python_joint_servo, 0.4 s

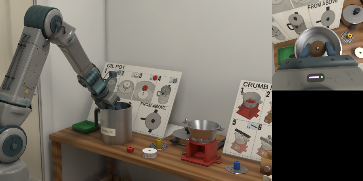R joints 14 22 15 115 -75 16 -96, 641 -48 119, 62 -18 -76, -29 -96 0, 52. Torso joints 444. Camera -786 -906 618, 86 46 -24, 48 -88 1
arm.servo_j([0.237, 0.382, 0.265, 2.003, -1.307, 0.278, -1.677])
arm.gripper.move(0.052)
torso.move(0.444)

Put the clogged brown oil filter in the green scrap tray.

arm.servo_j([0.397, 0.279, 0.480, 1.920, -0.912, 0.423, -2.085])
arm.gripper.move(0.042)
